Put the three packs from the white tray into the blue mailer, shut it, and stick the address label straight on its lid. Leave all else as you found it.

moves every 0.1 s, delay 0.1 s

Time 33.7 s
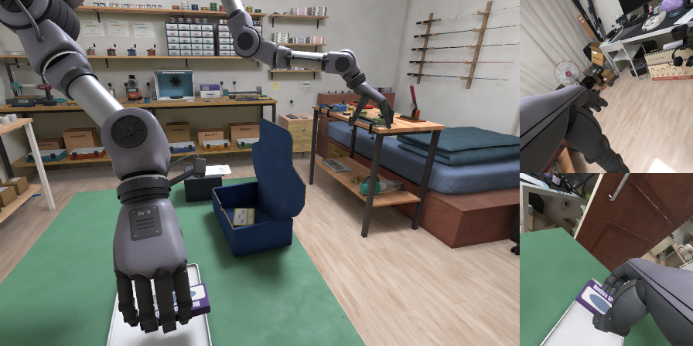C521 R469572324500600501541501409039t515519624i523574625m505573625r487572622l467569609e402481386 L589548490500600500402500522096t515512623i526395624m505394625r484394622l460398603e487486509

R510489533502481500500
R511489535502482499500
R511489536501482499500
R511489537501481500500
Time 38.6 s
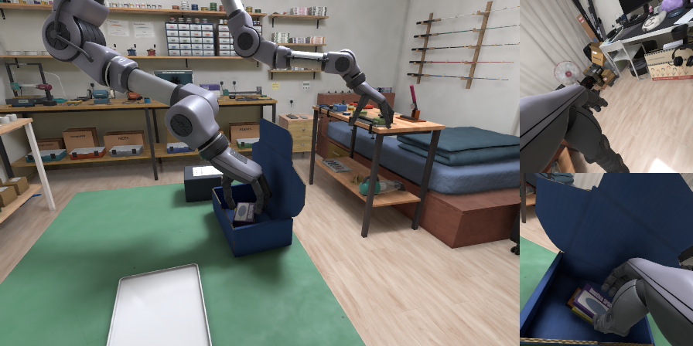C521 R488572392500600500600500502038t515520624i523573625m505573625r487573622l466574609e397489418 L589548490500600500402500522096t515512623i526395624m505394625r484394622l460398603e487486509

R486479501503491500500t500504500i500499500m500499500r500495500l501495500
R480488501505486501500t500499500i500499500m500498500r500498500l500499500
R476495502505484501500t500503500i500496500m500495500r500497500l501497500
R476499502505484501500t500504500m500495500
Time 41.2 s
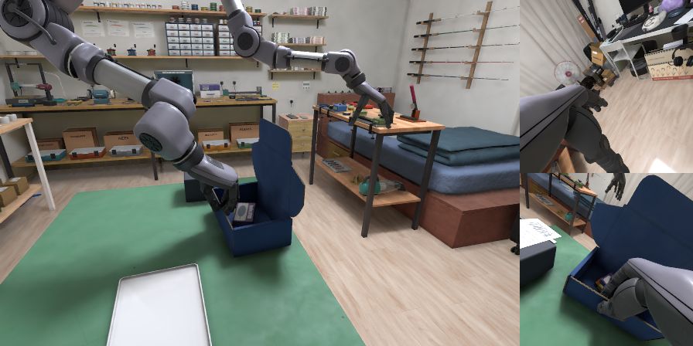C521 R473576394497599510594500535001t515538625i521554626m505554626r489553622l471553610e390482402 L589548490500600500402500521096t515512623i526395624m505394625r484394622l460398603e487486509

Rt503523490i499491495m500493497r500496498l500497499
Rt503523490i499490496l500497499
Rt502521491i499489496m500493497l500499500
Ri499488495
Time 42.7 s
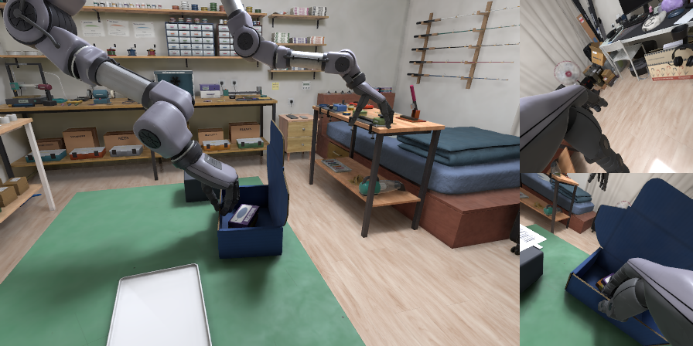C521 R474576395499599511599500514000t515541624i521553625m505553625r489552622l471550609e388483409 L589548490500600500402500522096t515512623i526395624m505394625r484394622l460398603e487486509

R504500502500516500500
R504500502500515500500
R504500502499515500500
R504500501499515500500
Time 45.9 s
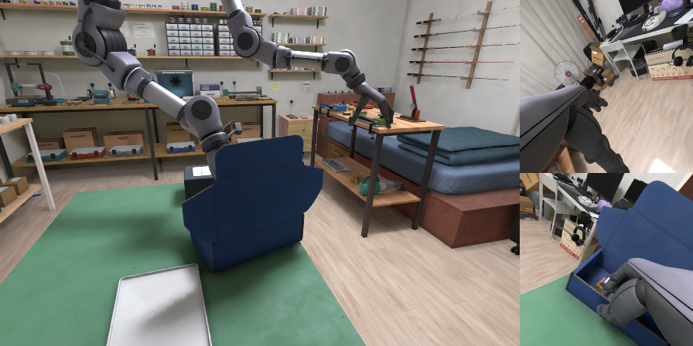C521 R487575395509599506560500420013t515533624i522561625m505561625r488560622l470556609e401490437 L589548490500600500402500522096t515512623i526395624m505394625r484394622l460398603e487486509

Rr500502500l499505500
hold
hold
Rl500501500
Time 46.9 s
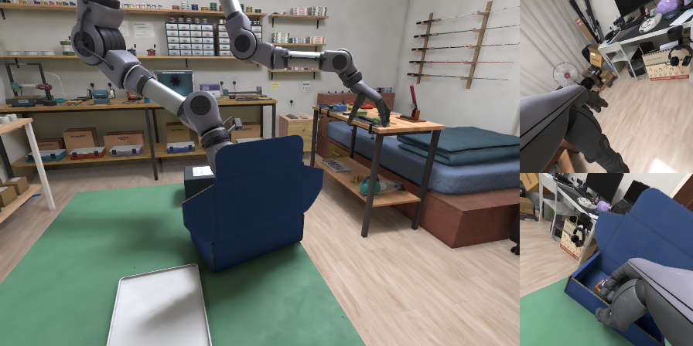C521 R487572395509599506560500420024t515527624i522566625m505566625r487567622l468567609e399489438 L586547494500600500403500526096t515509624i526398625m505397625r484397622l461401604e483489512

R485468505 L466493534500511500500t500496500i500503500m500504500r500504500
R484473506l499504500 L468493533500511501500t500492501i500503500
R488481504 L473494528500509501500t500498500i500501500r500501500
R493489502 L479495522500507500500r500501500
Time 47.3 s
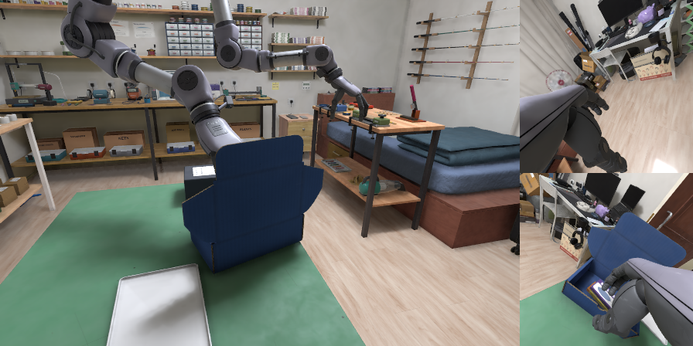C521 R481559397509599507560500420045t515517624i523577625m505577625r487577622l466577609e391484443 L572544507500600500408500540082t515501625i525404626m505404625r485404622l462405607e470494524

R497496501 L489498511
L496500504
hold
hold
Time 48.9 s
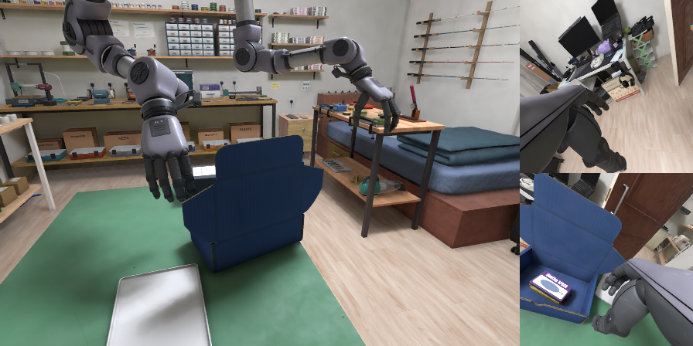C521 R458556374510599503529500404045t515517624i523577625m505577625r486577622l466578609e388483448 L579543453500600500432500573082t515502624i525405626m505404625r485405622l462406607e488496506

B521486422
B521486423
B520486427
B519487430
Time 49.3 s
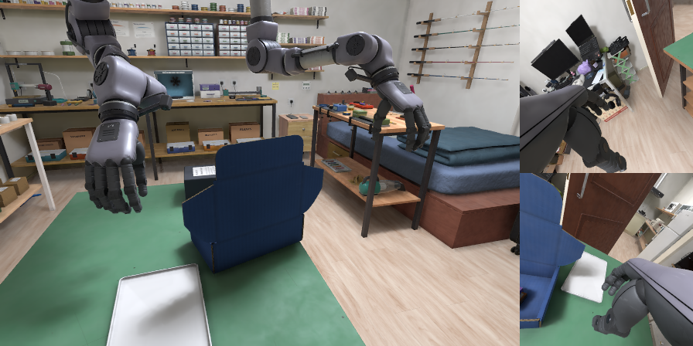C521 R439556363511599501506500400045t515517624i523577625m505577625r486577622l466578609e389483451 L575543412500600500451500587082t515502624i525405626m505404625r485405622l462406607e499496484

B517489438
L500500501 B515491447
B513492454
B510494465
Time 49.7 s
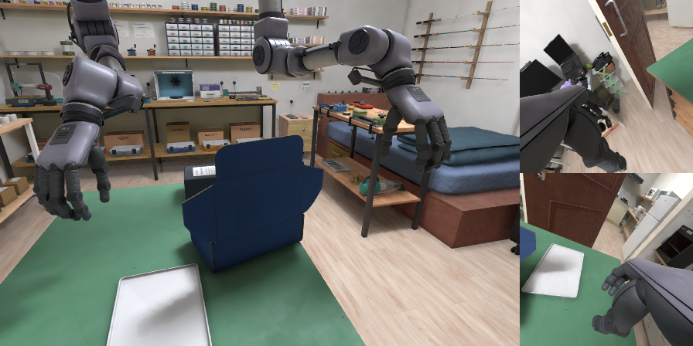C521 R424556358511599499488500401045t515517624i523577625m505577625r486577622l466578609e390483454 L566543381501600500467500595082t515502624i525405626m505404625r485405622l462406607e505496465

B507496474
B504498486
hold
hold
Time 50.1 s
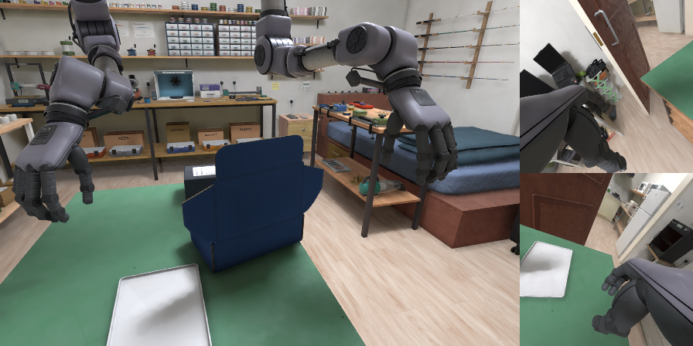C521 R418556357511599498482500402045t515517624i523577625m505577625r486577622l466578609e391483455 L562543370500600500474500596082t515502624i525405626m505404625r485405622l462406607e506496457

hold
hold
hold
R506501494501498497500 L495503507497502500500
R513503488501495493500 L490506514493505500500
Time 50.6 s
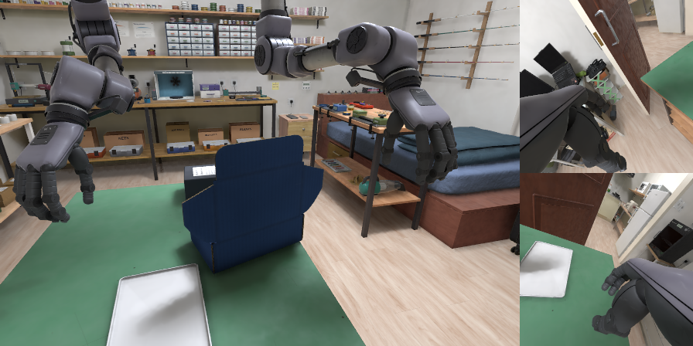C521 R418556357511599498482500402045t515517624i523577625m505577625r486577622l466578609e391483455 L562543371500600500474500596082t515502624i525405626m505404625r485405622l462406607e506496457

R519503483502493489500 L485508521489507499500
R523503480503492487500 L481506525486509499500
R526503478502490486500 L476504526485510499500
R527503479502490485500 L474501525485510499500
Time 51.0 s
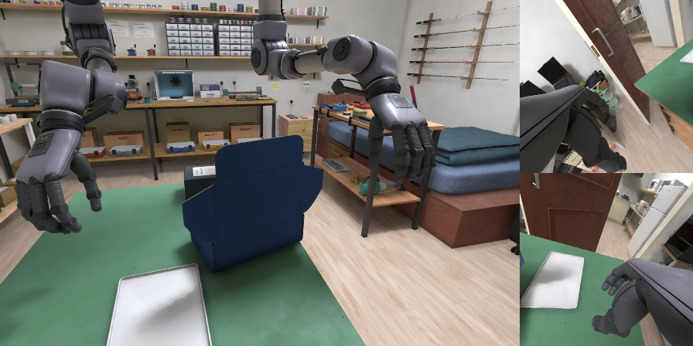C521 R425557351523597502490504401046t515517624i523577625m505577625r486577622l466578609e390487447 L557545377501599488481512597082t515502624i525405626m505404625r485405622l462406607e503496472

R527501481503490485500 L471499524485509500500
R527500482504490485500 L467497523485509500500
R528500483504490485500 L463496523484509499500
R526501485504491486500 L461496521484509498500
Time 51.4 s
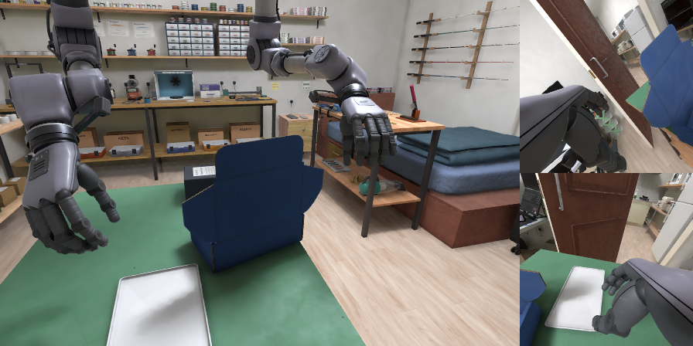C521 R439558342545589512509509401046t515517624i523577625m505577625r486577622l466578609e387491434 L543545388499593464497536593082t515502624i525405626m505404625r485405622l462406607e498492492

R526501487505491485500 L457498520484509498500
R525501488505490485500 L454501517485509498500
R523500488505490486500 L450505513485509498500
R522499489506491486500 L450508509485508497500
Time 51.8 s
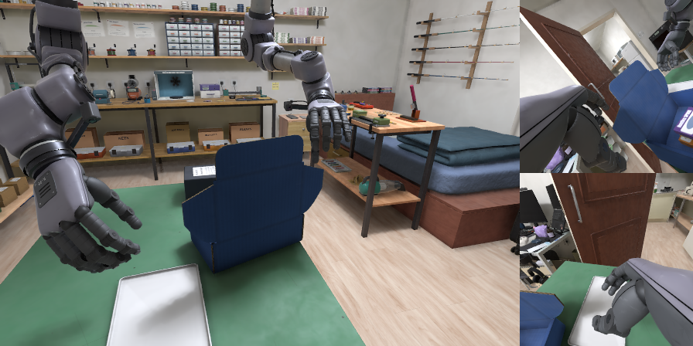C521 R451558337560576525525512404046t515517624i523577625m505577625r486578622l465578609e386494420 L524544396497583444511556582082t515502624i525405626m505404625r485405622l462406607e493486507

R521499490507491486500 L451511504484507497500
R519500489506491486500 L453512499483506497500
R517499489506491485500 L458511496483505497500
R516499489506492485500 L463509494484503498500
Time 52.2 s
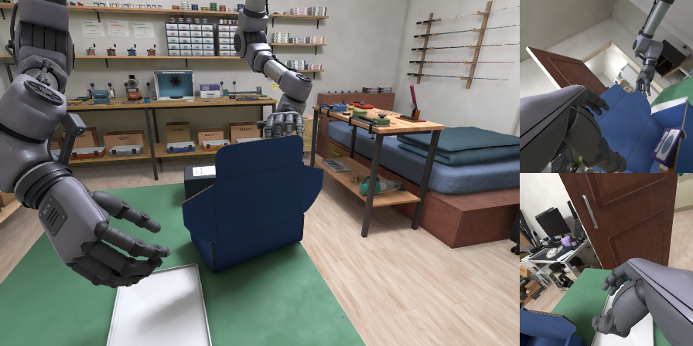C521 R461557333570559540541513410046t515517624i523577625m505577625r486578622l465578609e388494405 L503547397495568427521572566082t515502624i525405626m505404625r485405622l462406607e487484508

R514499489505492485500 L472506494487501499500
R514498491504492485500 L480504495491501499500
R514497492502494486500 L488503496495501499500
R513497494501495487500 L494502498497501500500
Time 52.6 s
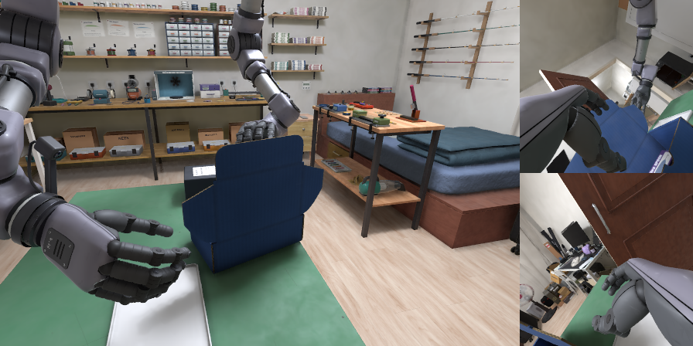C521 R468555329575539553554509417046t515517624i523577625m505577625r486578622l465578609e394492388 L491549395496553415525583550082t515502624i525405626m505404625r485405622l462406607e483487501

R510497497501496490500
R507497499500497493500
hold
R501500500
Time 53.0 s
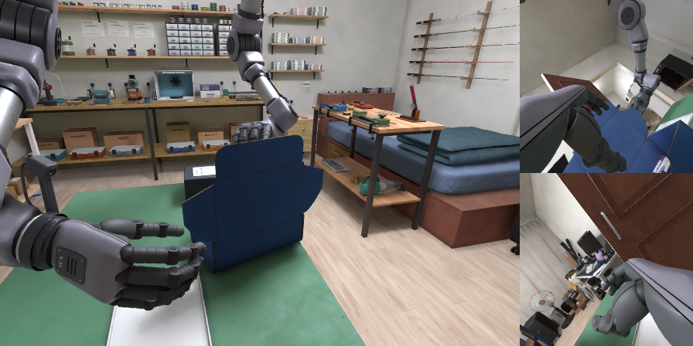C521 R472553327577527558560500420046t515517624i523577625m505577625r486578622l465578609e402489376 L489550394496551414525584548082t515502624i525405626m505404625r485405622l462406607e483487500

hold
hold
R501501502 L502507492
R503501504 L504514483500499500500
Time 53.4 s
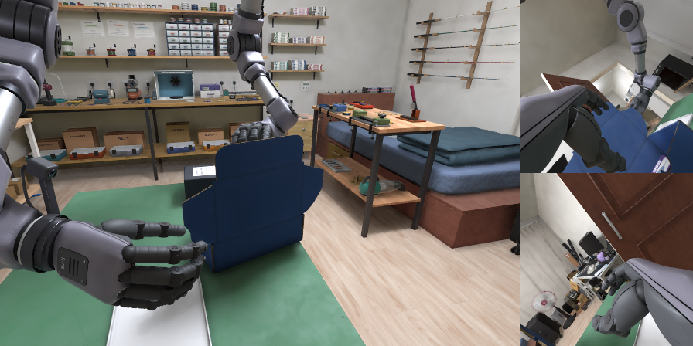C521 R473553327577526558560500420046t515517624i523577625m505577625r486578622l465578609e402489375 L489550394495551414525584548082t515502624i525405626m505404625r485405622l462406607e483487500

R504502506 L505517474
R505502508 L503518471
R505502509 L502518471
R505502508500499500500 L501517473
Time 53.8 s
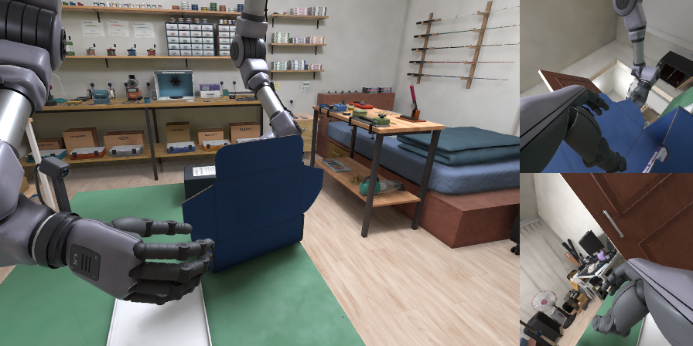C521 R475554330577526558560500420046t515517624i523577625m505577625r486578622l465578609e402490378 L491558383496550414525584548082t515502624i525405626m505404625r485405622l462406607e487492488

R505503508 L502516482
R506503508 L502516491
R505503510 L502516499
R503502509 L501513501
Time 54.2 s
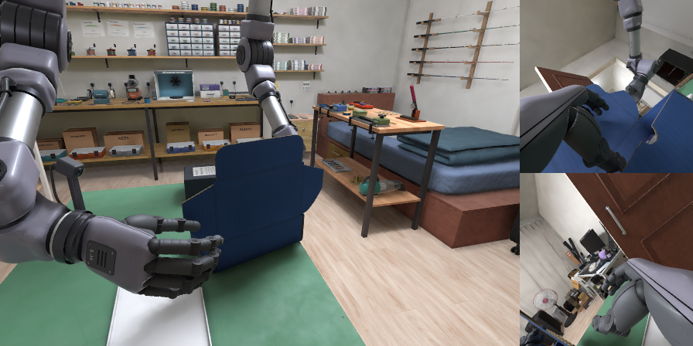C521 R477555334576526559561500421046t515517624i523577625m505577625r486578622l465578609e403491380 L492565376496550414525584548082t515502624i525405626m505404625r485405622l462406607e492495476

R500501508500500499500 L501510502
R498500508499500499500 L500508502t501507500
R497499507 Lt501512499
R496500507499500499500 Lt501516499
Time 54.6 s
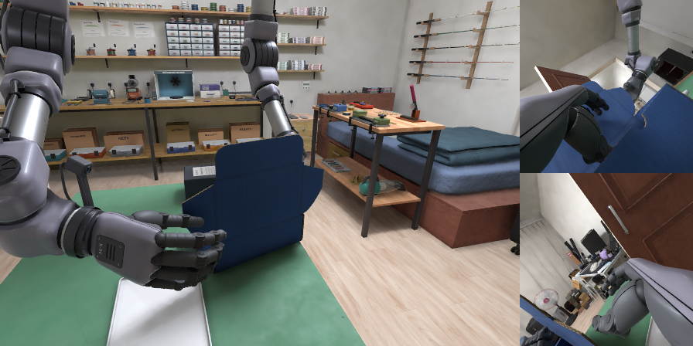C521 R477555337577526558561499421046t515517624i523577625m505577625r486578622l465578609e402492384 L492568377496550414525584548070t514490625i525405626m505404625r485405622l462406607e495496472

R496500506 Lt502519498
R497499505 Lt502521497
Lt502523496
R499500501 Lt502525496
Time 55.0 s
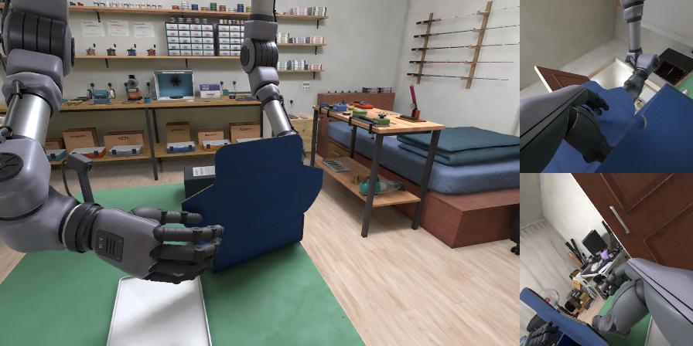C521 R476555340577526558561498421045t515517624i523577625m505577625r486578622l465578609e400493387 L492567377496550414525584548071t514491625i525405626m505404625r485405622l462406607e495496472

L500504501t503527496l500501500
Lt503528495
Lt503530494l500502501
R499500502 Lt503532492l500500501
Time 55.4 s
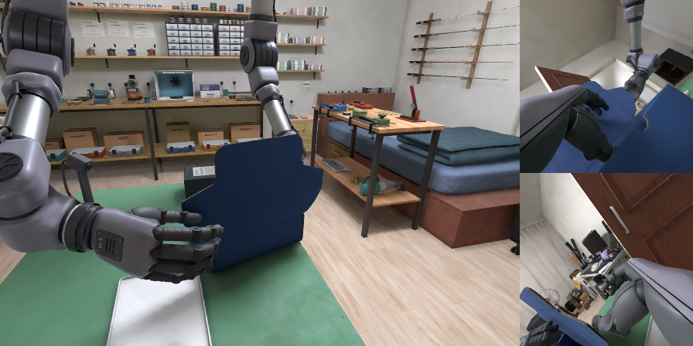C521 R476555340577526558561498421045t515517624i523577625m505577625r486578622l465578609e400493387 L492567377496550414525584548073t515492626i525405626m505404625r485405622l462407607e495496472

R497500504 L499507502t503533491l500501501
R496500506 L499508502t503534490l500499499
R495500507 Ll500498499
R495501508t500499500 Lt504532492
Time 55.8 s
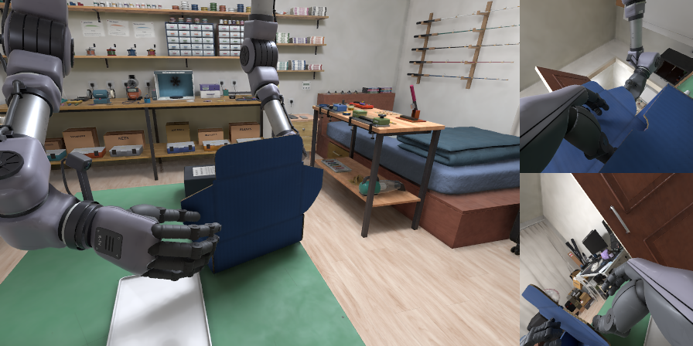C521 R475555341577526558561498421045t515517624i523577625m505577625r486578622l465578609e399493389 L492567376497550413525584548074t515493626i525405626m505404625r485405622l462407607e495496472

R496501509t500498500 Lt504530493l499497499
R497501510 Lt505528493l500498499
R497501512t500497501 Lt505527493
R500500513t500495501 Lt505526494
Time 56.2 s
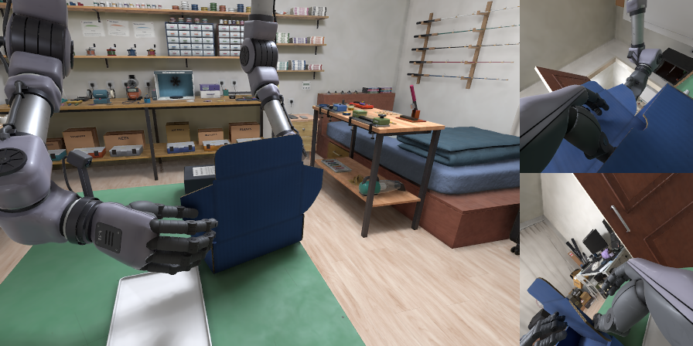C521 R473555345577526558561498421042t515520624i523577625m505577625r486578622l465578609e396494392 L492567377497550414525584548073t515492626i525405626m505404625r485405622l462405607e495496472

R501501516t500494501 Lt506523495l500498499
R505501517t500493501 Lt506521496l499497499
R509500518t500492501 Ll500502501
R513500518t500491500 L499506502t507521496l500500499
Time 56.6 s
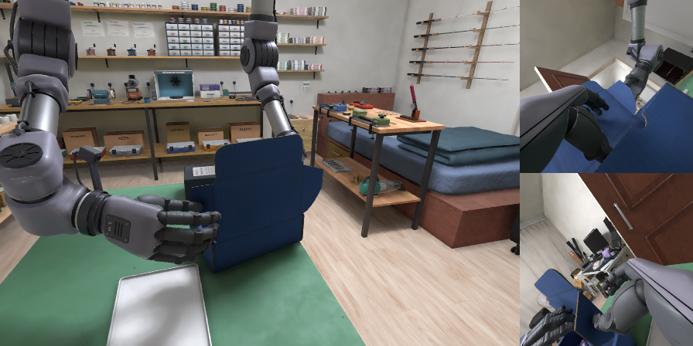C521 R474555350577526558561498421043t515519625i523577625m505577625r486578622l465578609e395495397 L492567377497550414526584548072t515491624i525405626m505404625r485405622l462404606e495496472

R516499517500500500500t500493500 Ll501503501
R518498515 Ll500501500
R518497515 Lt506522497l501505502
R515498513t501500500 Ll501506502
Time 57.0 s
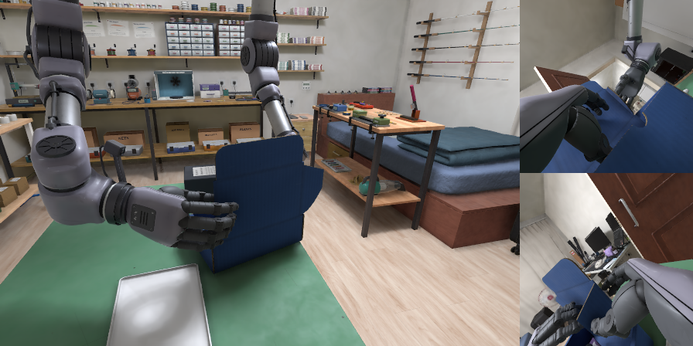C521 R481555357577526559561498421050t514512625i523577625m505577625r486578622l465578609e398496404 L493568376497550414526584548072t516491623i525405626m505404625r485405622l462406607e495496472

R511498509t501502500 Ll501503501
R506499505t501503500 Ll500499500
Rt501504500 Ll499496499
Rt501504500
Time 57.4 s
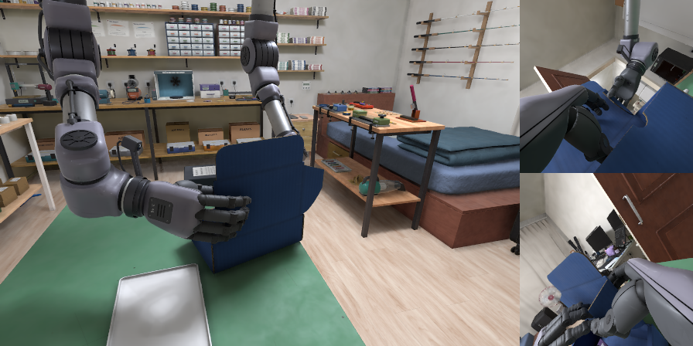C521 R485554360577526559561498421050t515512625i523577625m505577625r486578622l465578609e401496408 L493567376497551414526584548072t517491624i525405626m505404625r485405622l463409608e495496472

Rt501505500
Ll500499500
Rt500504500 Ll500499500
hold
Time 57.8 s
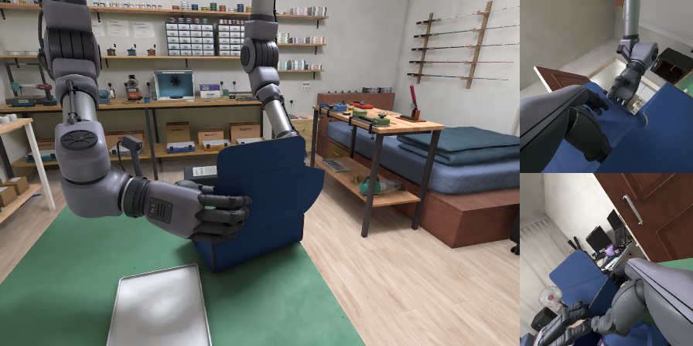C521 R485554360577526558561498421047t515515625i523577625m505577625r486578622l465578609e401496408 L493567376497551414526584548072t517491624i525405626m505404625r485405622l462406607e495496472

R499501501t500503499
hold
hold
hold
hold
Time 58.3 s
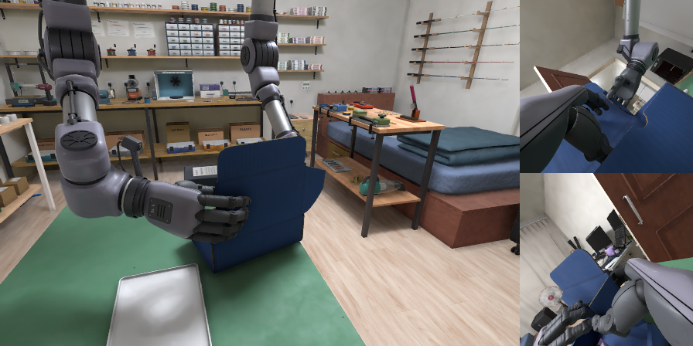C521 R485554360577526558561498421045t516517624i523577625m505577625r486578622l465578609e400496408 L493567376497551414526584548072t517491624i525405626m505404625r485405622l462406607e495496472

R500500498t499500500i500497500m500496500r500497500l501496500
R500500496i500495500m500495500r500495500l501494500
R499500497t499500501m500495500l501494500
Rt499500500i500495500m500495500r500495500l501495500
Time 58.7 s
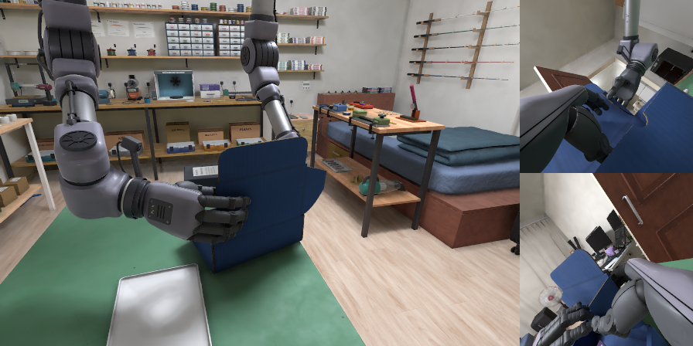C521 R485554359577526558561498421043t515515624i523574625m505573625r487574622l466573609e401496407 L493567376497551414526584548072t517491624i525405626m505404625r485405622l462406607e495496472

Rt500501500i500495500m500495500r500495500l501495500
Ri500495500m500495500r500495500l501495500
Ri500495500m500495500r500495500l501495500
Ri500495500m500495500r500495500l501496500 Lt505522497
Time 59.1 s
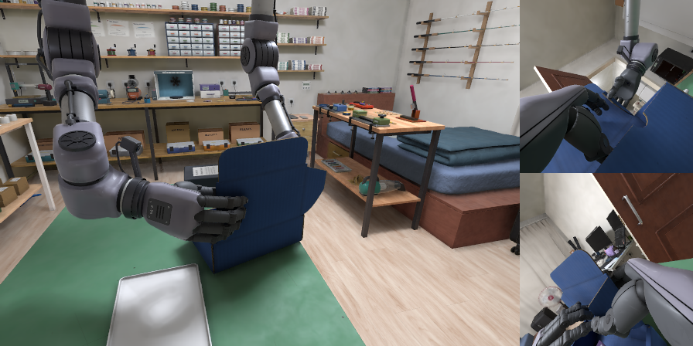C521 R485554359577526558561498421038t515514624i522568625m505567626r487568622l468567609e401496407 L493567376497551414526584548072t517491624i525405626m505404625r485405622l462406607e495496472

Ri500495500m500494500r500495500l501496500
Ri500501500m500494500r500495500l501496500
Rt500503500i500499500m500499500r500495500l501496500
Rt500513499i500495499m500499499r500495500l501496500
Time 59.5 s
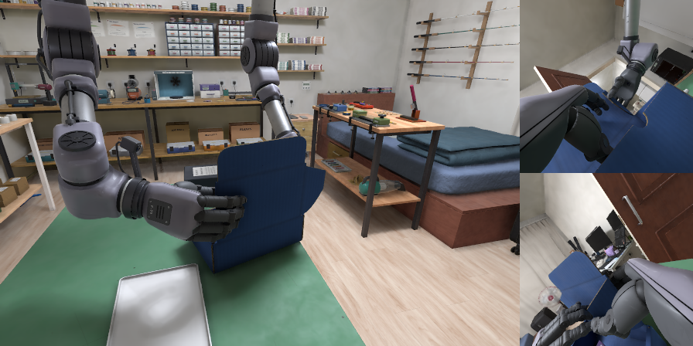C521 R485554359577526558561498421035t515513624i522565626m505562626r488562622l469562609e401496407 L493567376497551414526584548072t517491624i525405626m505404625r485405622l462406607e495496472

Rt501522496i499490497m500496497
Rt502526495i499488496m500494497r500496499l500499500
Rt502518496i499489496r500495498
Rt501512497i499486496m500492498r500497499l500498500
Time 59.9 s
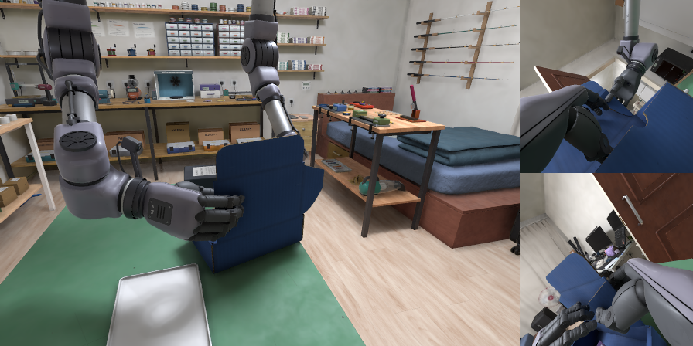C521 R485554359577526558561498421012t516532622i522559624m505559624r488557621l469559609e401496407 L493567376497551414526584548072t517491624i525405626m505404625r485405622l462406607e495496472

Rt500508498i499487496m500491498l501495500 Lt504522497
Rt500508498i499487496m500491498l501494500
Rt500506498i499491497m500495498l501497500
R498501500502500501500t500502499i500498499m500499499l500502500
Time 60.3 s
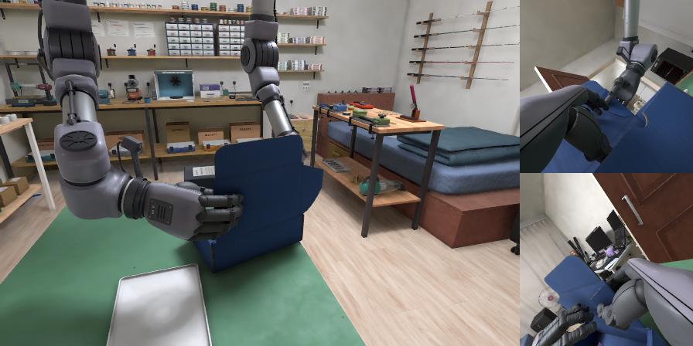C521 R485554359577526558561497421004t516535622i521554624m505554624r489555621l470554609e401496407 L492567377497550414526584548072t517491624i525405626m505404625r485405622l462406607e495496472

R499501499503500502500t500500499i500501500m500502500r500501500l499505500
R499500499503500503500i500502500m500502500
R499500499503500502500t501500500i500502500m500502500r500502500l499503500 Ll500499500
R498500500t501500500i500502500m500502500r500502500l500502500
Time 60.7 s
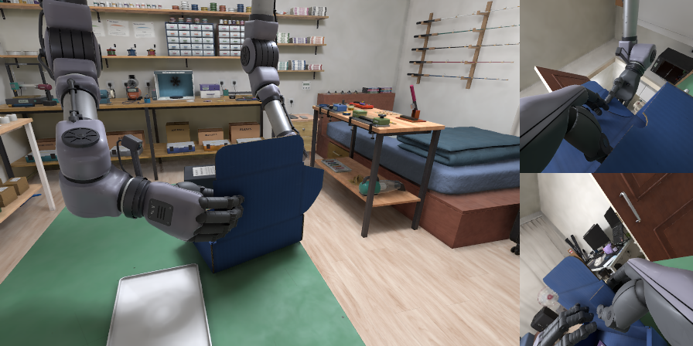C521 R485554359576526559561502421008t516533622i521557624m505556624r488556621l470558609e401496407 L493567376497550414526584548072t517491624i525405626m505404625r485405622l462406607e495496472

R498500500500500500500t500498500i500503500m500504500r500504500l499504500
R497500502t499492501i501510500m500509500r499509501l498507500
R497500502499500499500t499485502i501515501m500515501r499516501l498511500
R497500502499500499500t499480501i501515501m500516501r499513501l497515500
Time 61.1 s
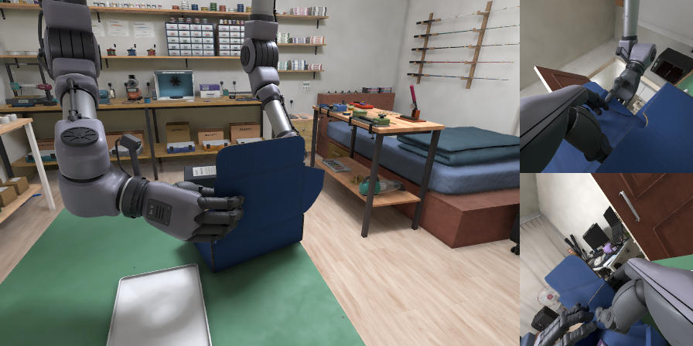C521 R485554359576526559561503421021t516527623i522564624m505563624r488563621l468564609e401496407 L492567376497551414526584548072t517491624i525405626m505404625r485405622l462407607e495496472

R498500502499500499500t500481501i501510501r499511500
R497501502t500486500
R495501501499500500500r500504500
R491500498l500501500
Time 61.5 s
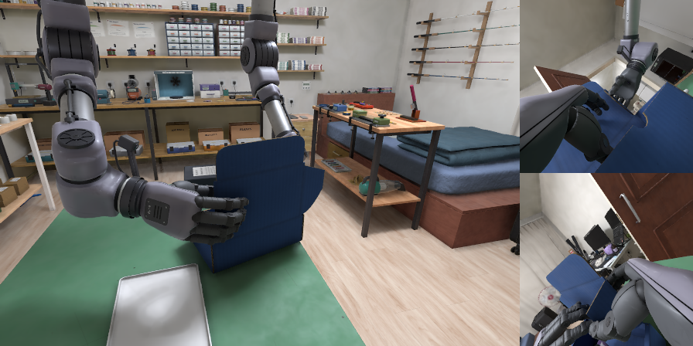C521 R484554359577526559561501421056t515506624i523577625m505577625r487576622l466577609e400496407 L493567376497551414526584548072t517491624i525405626m505404625r485405622l462407607e495496472

R488500495t500504500
R486500492t500508501
R485500490t500510501
R484500489 Lt503522497
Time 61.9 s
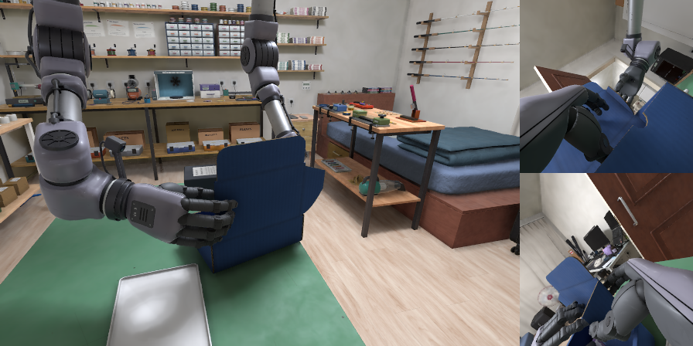C521 R479554357577526559561500421053t515509624i523577625m505577625r486577622l466578609e397496406 L492567376497551414525584548072t517491624i525405626m505404625r485405622l462407607e495496472

R484501490t500503500
R487500492t500502500
R490500494
R494500497t500502500
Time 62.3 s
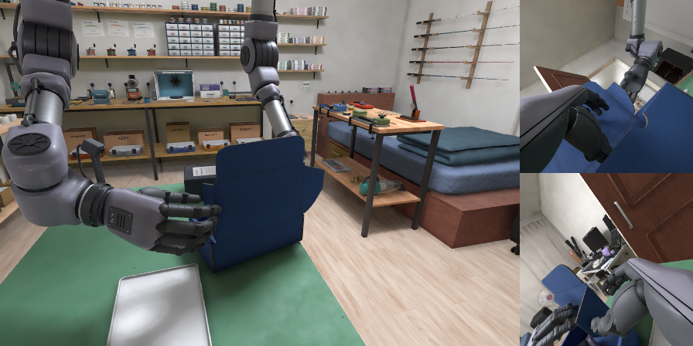C521 R473554352577526559561500421048t515514625i523577625m505577625r486577622l466578609e393495402 L492567376497551414525584548072t516491624i525405626m505404625r485405622l462407607e495496472

Rt500502500
Rt500502500
hold
R498500501499500500500t500499500i500502500m500502500r500502500l500502500 L498505502t501512499i500501500m500502500r500502500l500502501
R492498505496500500500t500495500i501506500m500506500r500505500l499505500 L498500502t499504500i500504500m500505500r500505500l501505502
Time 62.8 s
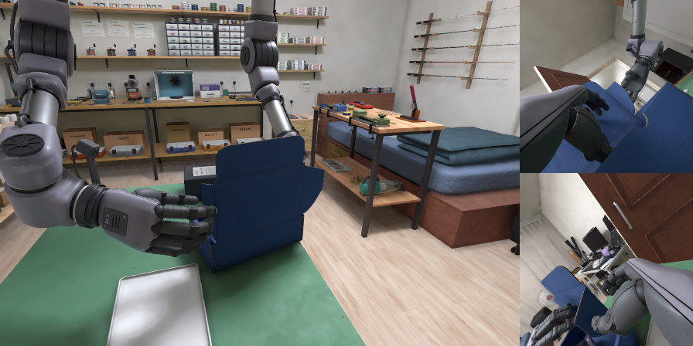C521 R472554352577526559561500421046t515516625i523577625m505577625r486578622l466578609e392495401 L492567376497551414525584548072t516491624i525405626m505404625r485405622l462407607e495496472

R484496510491501500500t500492500i501509500m500509500r499509500l499506500 L497493501t499500500i499508500m500508500r501508500l502508502
R475494515487502500500t500489500i501511500m500511500r499510500l498509500 L496484506t499495500i499510500m500510500r501510500l502510501
R471493518484502500500t500489500i501511500m500511500r499511500l498510499 L497477513499501501500t499490500i499511500m500511500r501511500l502510500
R469493520482501500500t500490500i501509500m500510500r499510500l498509498 L499475525500501501500t499496500i499510500m500510500r501506500l501503500
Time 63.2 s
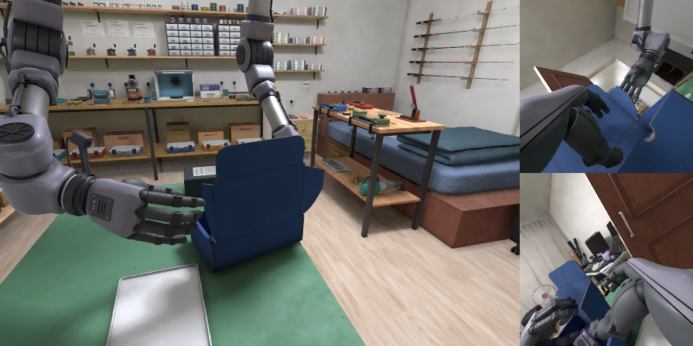C521 R464552356578535553559488420066t515506625i524588626m505588625r486588622l463588609e384494407 L491563378496551414525584548060t515489624i524414626m505414625r486415622l465418610e492495476

R472494521481501500500m500506500 L501477533501500502500t500497500i500504500m500505500r500505500l501503500
R481495522482502499500r500503500 L505482531502500506500t500502500m500501500r500504500
R490497524482502499500i500501500 L509487524503499510500t501493500i500503500m500501500
R499499525482501499500 L513492517504499513500t500500501i500502500r500501500l500500499
